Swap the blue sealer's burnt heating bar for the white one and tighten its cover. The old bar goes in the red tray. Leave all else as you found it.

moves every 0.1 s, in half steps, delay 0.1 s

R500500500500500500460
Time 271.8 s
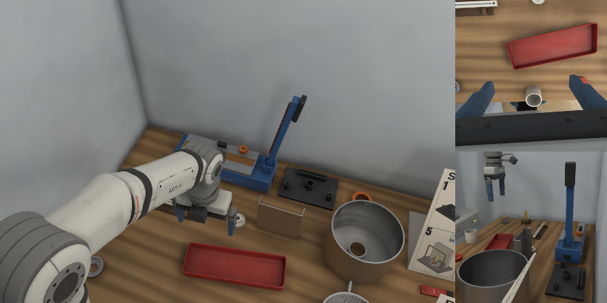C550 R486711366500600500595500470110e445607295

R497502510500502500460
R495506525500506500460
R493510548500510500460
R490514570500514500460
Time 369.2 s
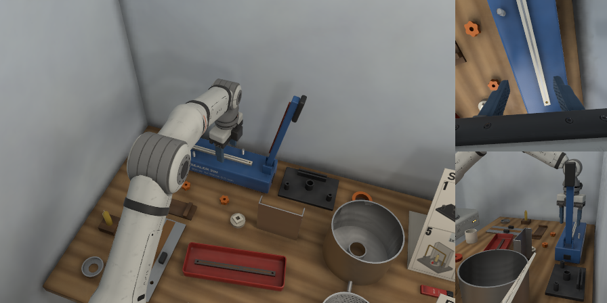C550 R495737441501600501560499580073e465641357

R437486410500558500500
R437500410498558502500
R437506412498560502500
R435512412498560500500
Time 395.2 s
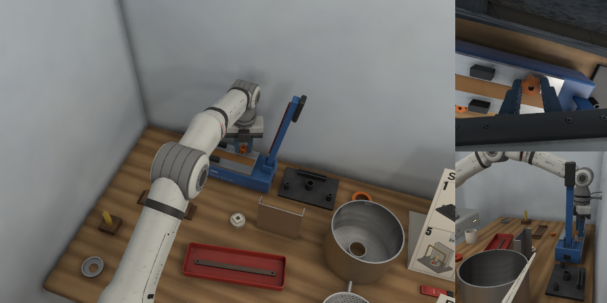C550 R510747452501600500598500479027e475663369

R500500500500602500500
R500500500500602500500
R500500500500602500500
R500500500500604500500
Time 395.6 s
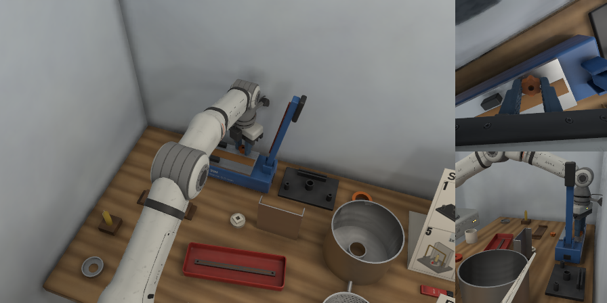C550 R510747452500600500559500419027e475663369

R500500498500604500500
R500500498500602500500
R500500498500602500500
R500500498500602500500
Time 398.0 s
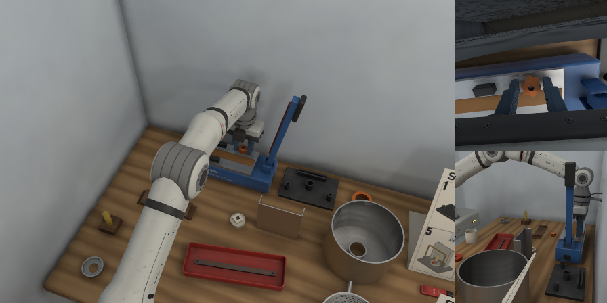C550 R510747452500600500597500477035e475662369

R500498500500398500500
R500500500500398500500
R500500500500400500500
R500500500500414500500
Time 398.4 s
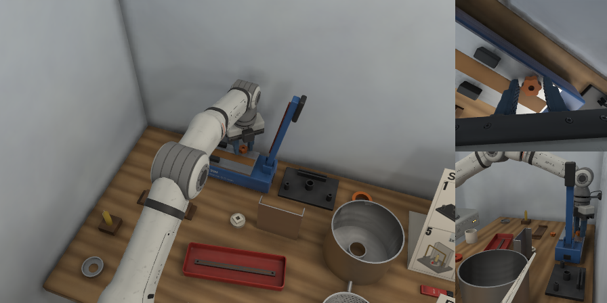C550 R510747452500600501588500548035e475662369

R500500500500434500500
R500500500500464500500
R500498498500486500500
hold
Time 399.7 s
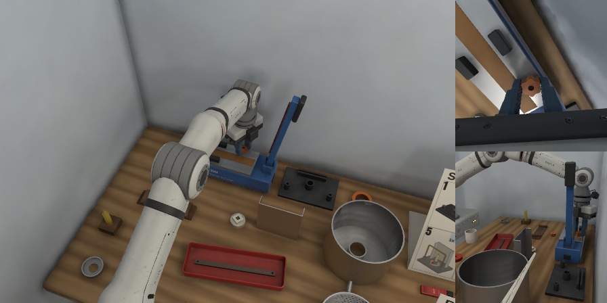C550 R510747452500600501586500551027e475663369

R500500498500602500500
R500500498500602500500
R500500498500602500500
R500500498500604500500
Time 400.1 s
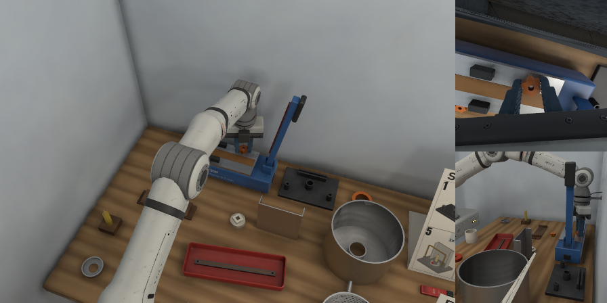C550 R510747452500600501598500480027e475662369

R500500498500604500500
R500500498500602500500
R500500498500602500500
R500500498500602500500
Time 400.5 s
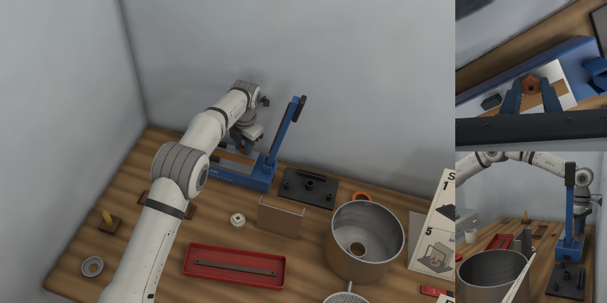C550 R510747452500600501559500419027e475662369

R500500498500602500500
R500500498500604500500
R500500498500604500500
R500500498500602500500
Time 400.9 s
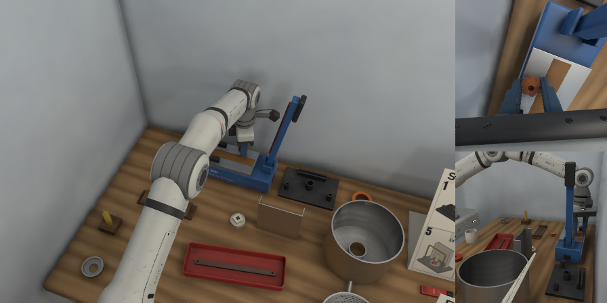C550 R510747452500600500489501401027e475663369

R500500498500600500500
R500500498500586500500
R500500498500566500510
R500498498500536500508
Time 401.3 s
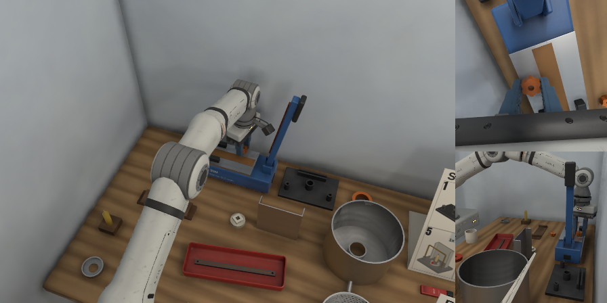C550 R510747452500600500434501425027e475663369

R500498498500514500500
hold
hold
hold
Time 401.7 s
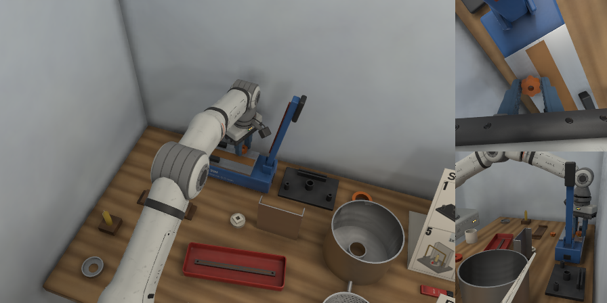C550 R510747452500600500429500430035e475663369

R500500500500492500500
R500500500500458500500
R500500500500422500500
R500500500500402500500
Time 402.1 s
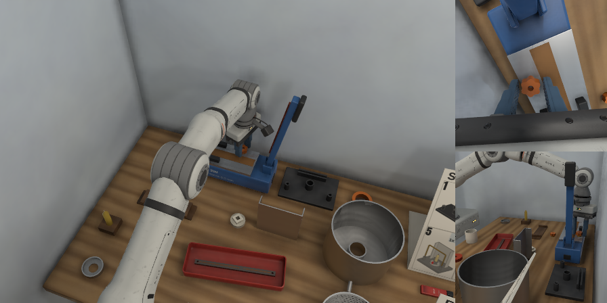C550 R510747452500600500451501413035e475663369

R500500500500398500500
R500498500500396500500
R500498498500396500500
R500500498500398500500
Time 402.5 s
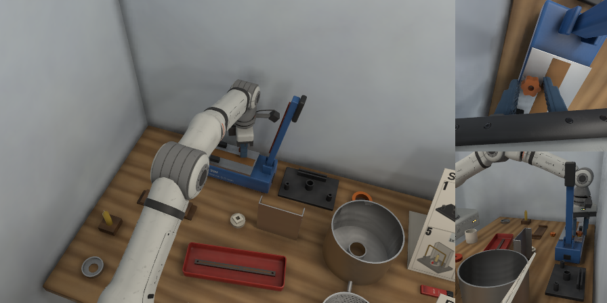C550 R510747452501600501523500403035e475662369

R500500500500398500500
R500500500500398500500
R500498500500398500500
R500498500500398500500
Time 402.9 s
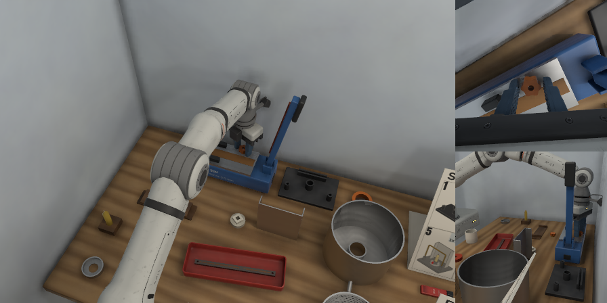C550 R510747452500600501582500443035e475662369

R500500500500398500500
R500500498500398500500
R500500498500398500500
R500498500500398500500
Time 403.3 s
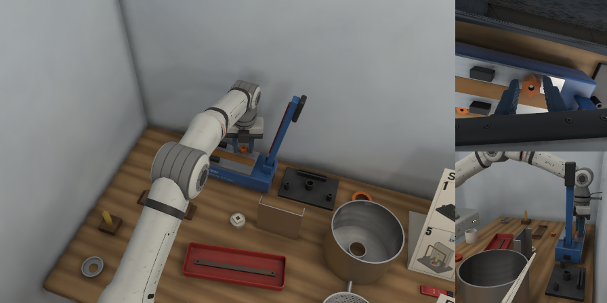C550 R510747452500600501599500513035e475662369

R500500500500400498500
R500500500500414498500
R500498500500434500500
R500498500500462500500
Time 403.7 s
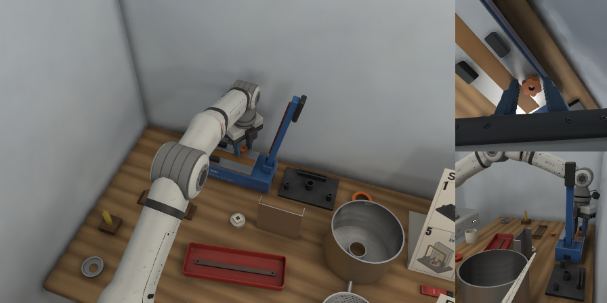C550 R510747452500600501573499568035e475663369

hold
hold
R500500500500500500465
hold
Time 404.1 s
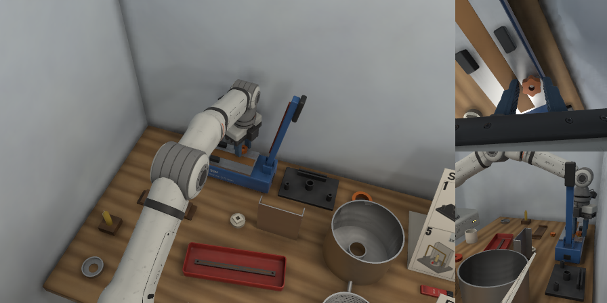C550 R510747452500600501569499573032e475662369

hold
hold
hold
hold
R500500498500542500500
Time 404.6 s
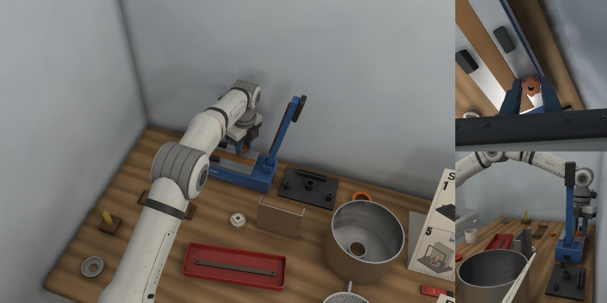C550 R510747452500600501569499573027e475663369

R500500498500582500500
R500500498500602500500
R500500498500604500500
R500500498500604500500
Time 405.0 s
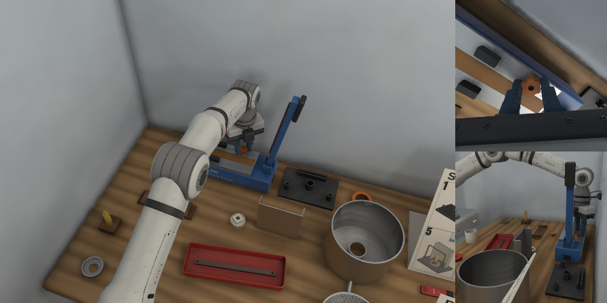C550 R510747452501600500599499516027e475663369

R500500498500602500500
R500500498500602500500
R500500498500602500500
R500500498500604500500
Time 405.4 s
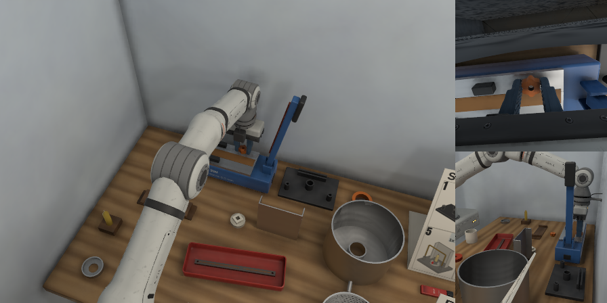C550 R510747452500600500584500446027e475663369

R500500498500604500500
R500500498500604500500
R500500498500602500500
R500500498500602500500
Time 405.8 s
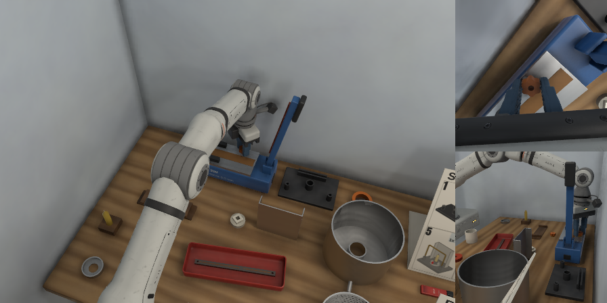C550 R510747452500600500526500403027e475663369

R500500498500602500500
R500500498500604500500
R500500498500600500500
R500500498500586500500
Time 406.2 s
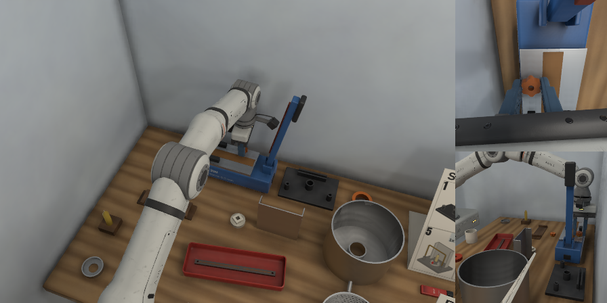C550 R510747452500600500455500411027e475663369

R500500498500566500510
R500500498500538500508
hold
hold
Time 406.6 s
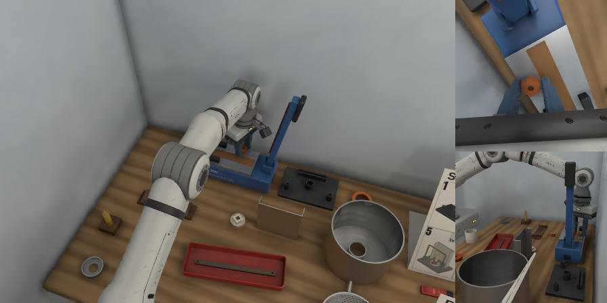C550 R510747452500600500429500429035e475663369

R500498500500494500500
R500498500500460500500
R500500500500422500500
R500500500500402500500
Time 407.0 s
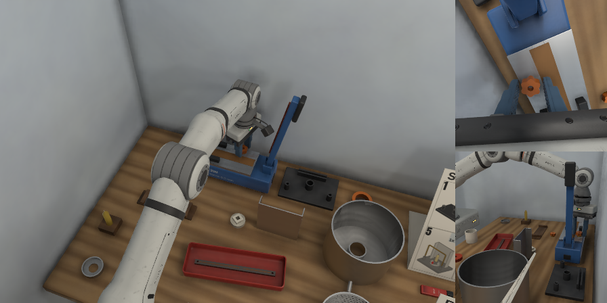C550 R510747452500600500451500413035e475663369

R500500500500398500500
R500498500500396500500
R500498500500396500500
R500498500500398500500
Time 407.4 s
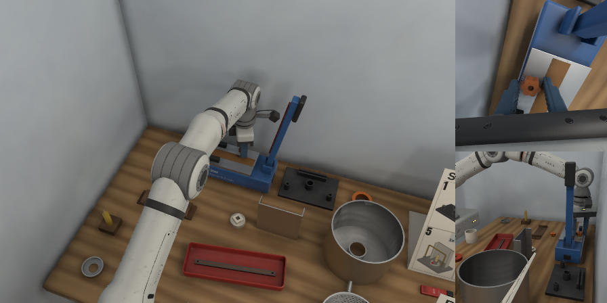C550 R510747452500600500523500403035e475663369

R500500498500398500500
R500500498500398500500
R500500500500398500500
R500500500500398500500
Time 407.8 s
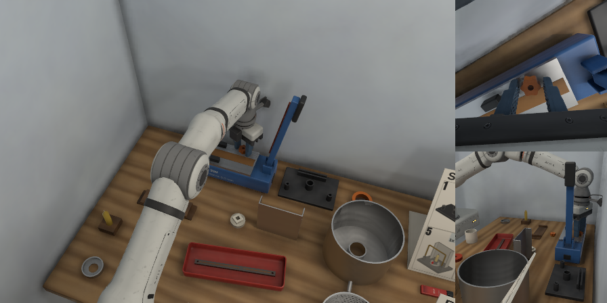C550 R510747452500600500582500443035e475663369

R500500500500398500500
R500498500500398500500
R500498500500398500500
R500500498500398500500
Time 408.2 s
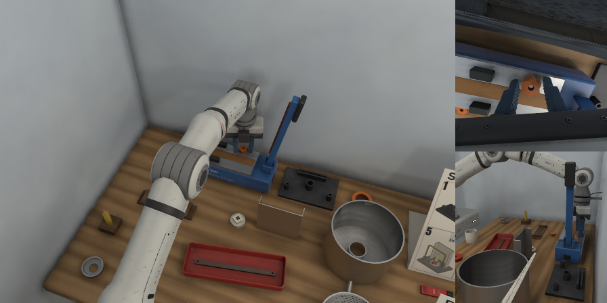C550 R510747452500600500599500514035e475663369

R500500498500400500500
R500500500500414500500
R500500500500434500500
R500500500500462500500
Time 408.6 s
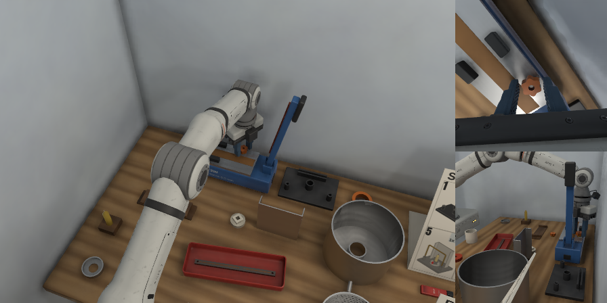C550 R510747452500600500573500568035e475663369

hold
hold
R500500500500502500465
hold
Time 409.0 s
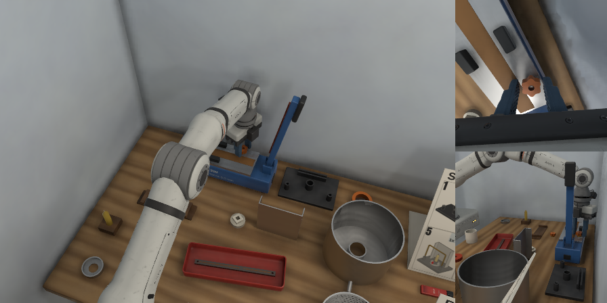C550 R510747452500600500569500572035e475663369

R500498500500500500500
hold
R500498498500506500500
R500498498500540500500
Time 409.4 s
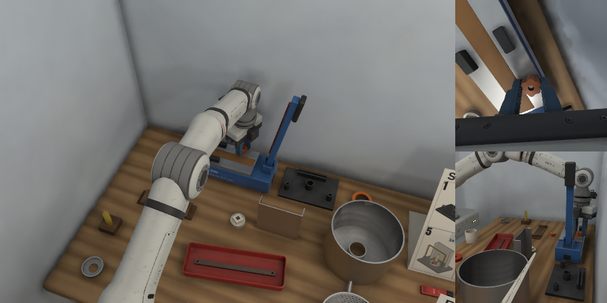C550 R510747452500600501570500571027e475663369

R500498498500578500500
R500498498500598500500
R500498498500600500500
R500498498500600500500
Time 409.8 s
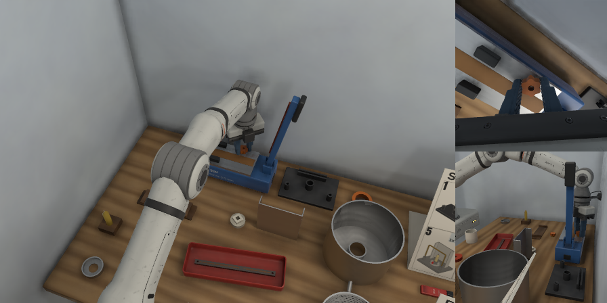C550 R510747452500600501599500517027e475663369

R500498498500600500500
R500498498500602500500
R500498498500602500500
R500498498500600500500
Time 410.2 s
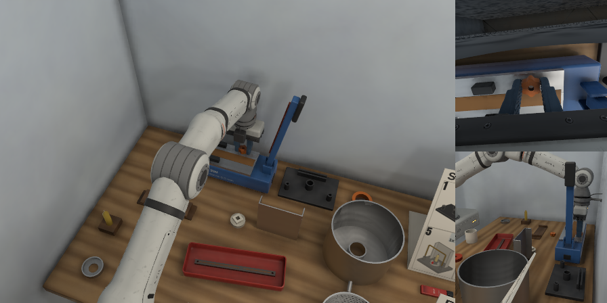C550 R510747452500600501585500447027e475663369

R500498498500600500500
R500498498500602500500
R500498498500602500500
R500498498500600500500
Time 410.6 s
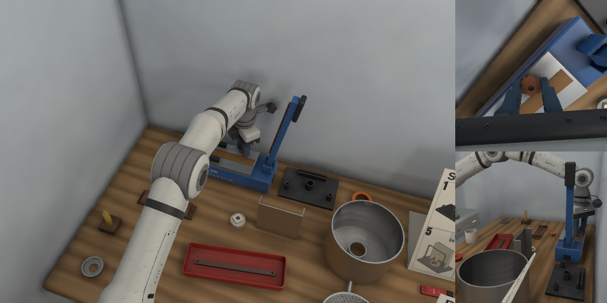C550 R510747452500600500528500404027e475663369

R500498498500598500500
R500498498500584500500
R500498498500564500510
R500498498500536500508
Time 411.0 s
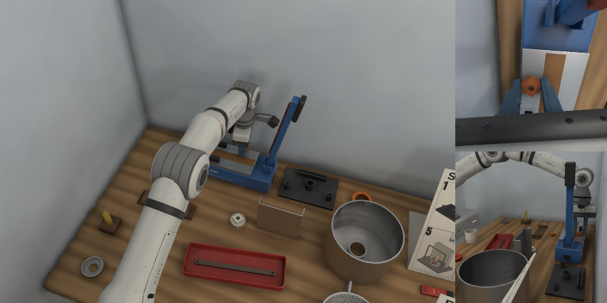C550 R510747452500600500469500405027e475663369

R500498498500514500500
hold
R500500500500492500500
R500500500500458500500
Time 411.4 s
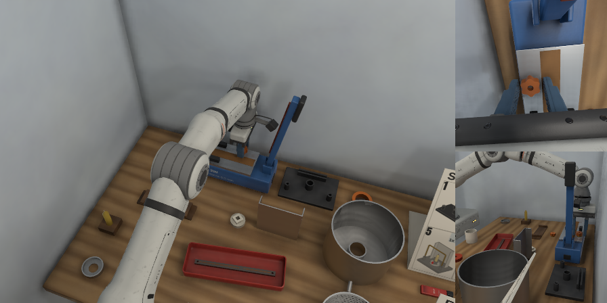C550 R510747452500600500465500406035e475663369

R500500500500420500500
R500500500500398500500
R500500500500394500500
R500500500500394500500
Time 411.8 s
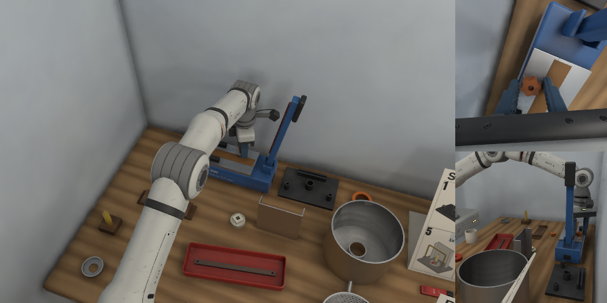C550 R510747452500600500529500404035e475663369

R500500500500394500500
R500498498500394500500
R500498498500396500500
R500498500500396500500
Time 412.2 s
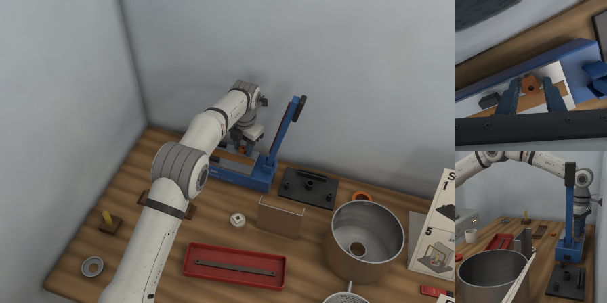C550 R510747452500600501587500451035e475662369

R500500500500398500500
R500500500500412500500
R500500500500432500500
R500500500500462500500
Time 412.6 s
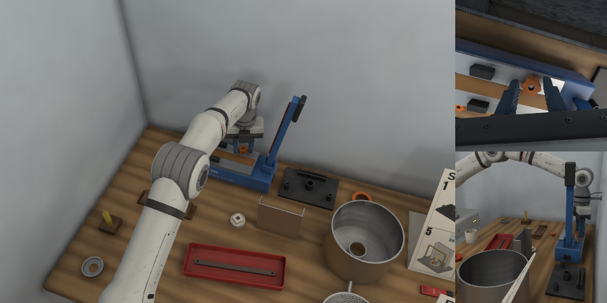C550 R510747452500600501599500511035e475663369

R500500500500486500500
hold
R500498498500500500465
hold
